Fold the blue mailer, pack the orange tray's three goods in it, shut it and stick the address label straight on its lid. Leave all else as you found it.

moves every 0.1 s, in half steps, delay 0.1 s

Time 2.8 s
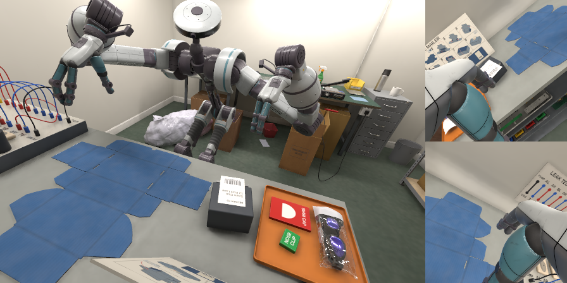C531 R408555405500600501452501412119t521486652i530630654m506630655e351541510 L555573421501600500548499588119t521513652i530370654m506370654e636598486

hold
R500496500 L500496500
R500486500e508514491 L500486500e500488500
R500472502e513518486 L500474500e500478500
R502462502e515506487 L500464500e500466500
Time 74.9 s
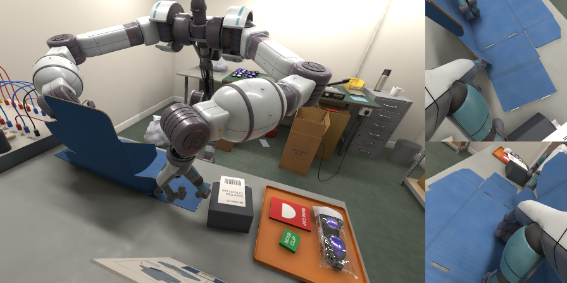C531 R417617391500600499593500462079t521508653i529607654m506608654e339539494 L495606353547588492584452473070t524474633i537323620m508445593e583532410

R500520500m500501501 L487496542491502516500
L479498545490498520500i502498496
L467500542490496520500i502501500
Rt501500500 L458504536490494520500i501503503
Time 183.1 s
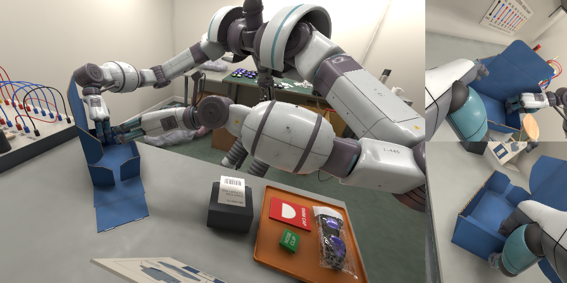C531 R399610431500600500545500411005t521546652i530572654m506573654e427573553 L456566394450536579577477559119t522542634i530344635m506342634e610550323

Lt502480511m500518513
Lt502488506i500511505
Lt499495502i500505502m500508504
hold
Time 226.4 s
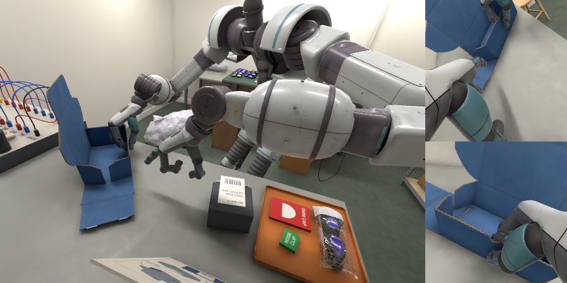C531 R426610416513597478413501451000t524548653i533566654m506564653e444593552 L487596362513598485594484472072t524477634i538323619m508446593e608527315

L486536477497506504500
L472570458496512507500e494512499
L479582465496510507500e494518501
R498498498 L489572482
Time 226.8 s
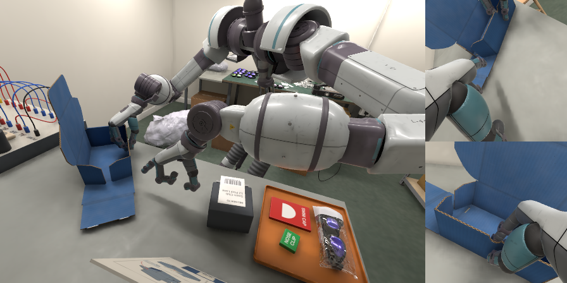C531 R426610417513597478413501451000t524548653i533566654m506564653e444593552 L483605357509598483593486467072t524477634i538323619m508446593e607528315

R496490497500500498500 L497564493
R494480499501500494500 L496552497
R489474496502500492500 L498536500
R485470493504500491500 L498524498
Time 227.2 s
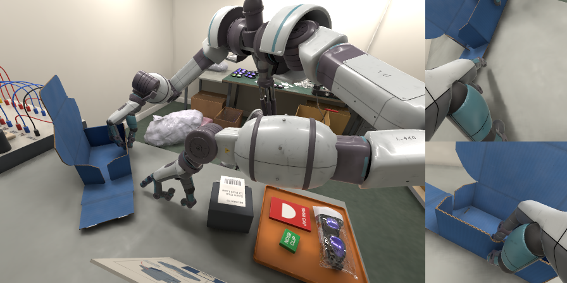C531 R425607416515597479413503452000t524548653i533566654m506564653e443593550 L482618355508598482593487466072t524477634i538323619m508446593e606533316

R484468491504500489500 L495512497
R483468492504498489500 L490504498
R483472492504498491500 L484502499
R485478495504500493500 L476500499
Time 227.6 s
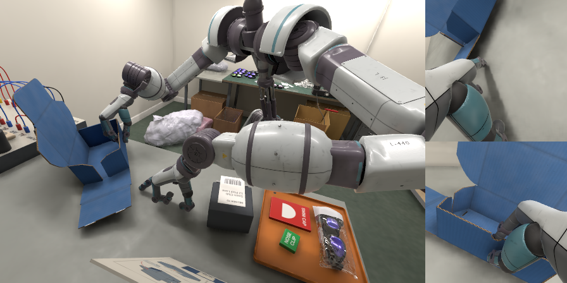C531 R422601415522596482413511451000t524548653i533566655m506565653e438590545 L480620355507598482593487466072t524477634i538323619m508446593e604535316

R491488496 L470500498
L468500496
L470500496
L476498495
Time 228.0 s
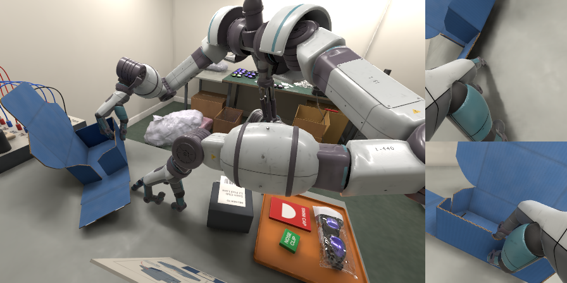C531 R421599414525595483414514452000t524549653i533566655m506565654e436588542 L474620354507598482593487466072t524477634i538323619m508446593e599539316

L484500497
R502502500498500502500 L490500498
R507510504497500504500
R513520507496500507500
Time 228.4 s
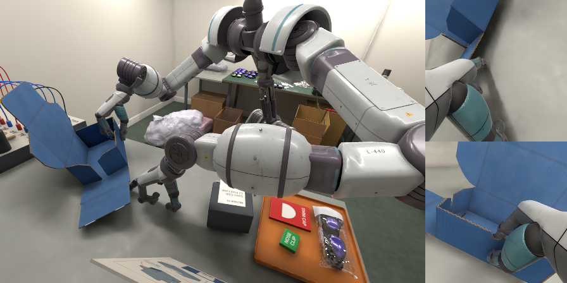C531 R421599414524595483413513452000t524549653i533566655m506565654e436589542 L471620353507598482593487466072t524477634i538323619m508446593e596540316

R519528508494500509500
R519530508494500509500 L500500500
R517532508496500509500e519510528
R515532507496500509500
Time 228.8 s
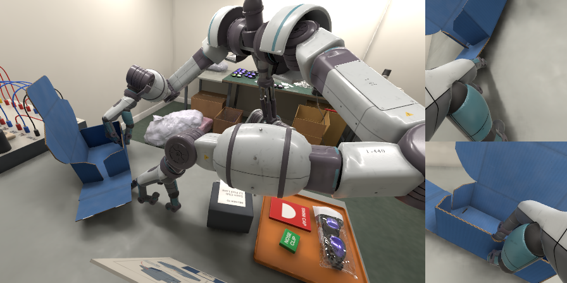C531 R424605415518596480413506452000t524549653i533566655m506565654e441591547 L471620353507598482593487466072t524477634i538323620m508446593e596540316

R511530506496500507500 L499500496502504502500i500500499
R509524504497500505500 L498500491503506507500
R506518501 L497492495i499498497
R504518501 L496484501502502502500i498496496
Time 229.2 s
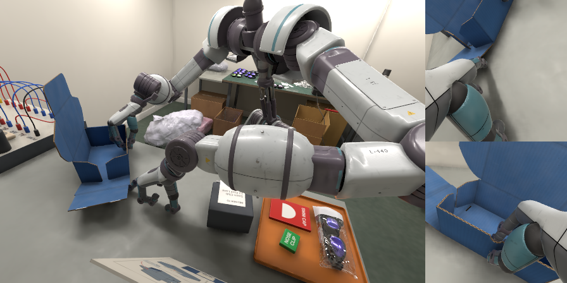C531 R426610416512597477412500452000t524548653i533566655m506564653e445594552 L471620352505598483592489463071t524477634i538325621m508446593e597540316

R502516500 L493480503502502502500i497495495
R500514500 L494482501504504503500i497496496
R500516500 L494488501i497495494
Li498495494
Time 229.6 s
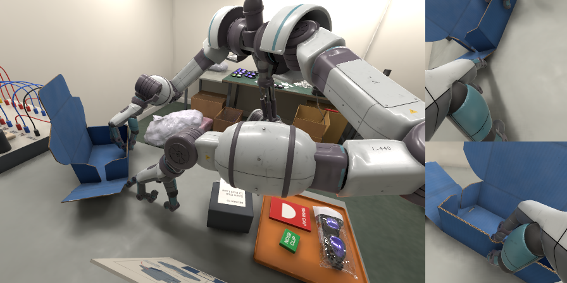C531 R426610416512596477412499452000t525548653i533566655m506563653e445594552 L470616353504598483591490461072t524477634i536322619m508446593e597539315

Rt498528487 Li500496494
Li501496494
Li503496494
Li504496494
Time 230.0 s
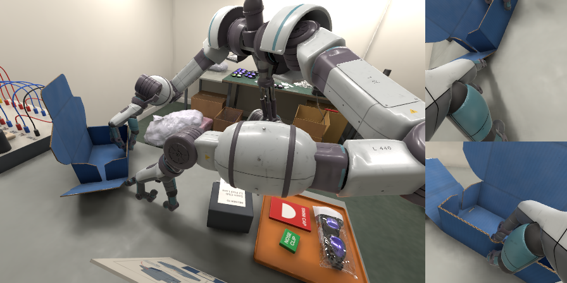C531 R426611416512596477412499452000t524548653i533566655m506563652e445594552 L469616353504599483592490461072t524477634i536322619m508446593e597539315

Li505496494
hold
R500516500 L495500497502506500500i503496494
R500522500 L486500487502514500500i501496494
